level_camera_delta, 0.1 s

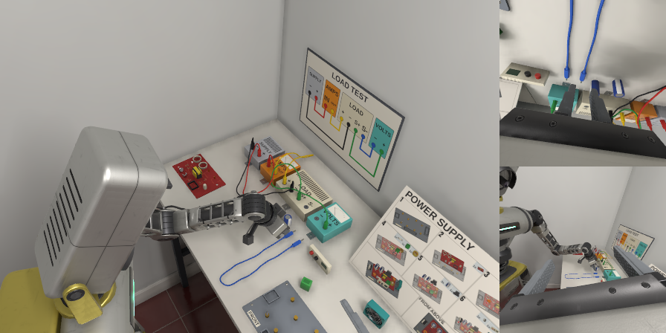R 114 691 291, -37 7 93, 84 -40 36, 110. L 100 1037 745, 42 86 30, -56 -2 83, 27. Base. Camera 1961, 0 72 69, 100 0 0

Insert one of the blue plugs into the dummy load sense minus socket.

R500500500 L503512502494500506500 B500500500
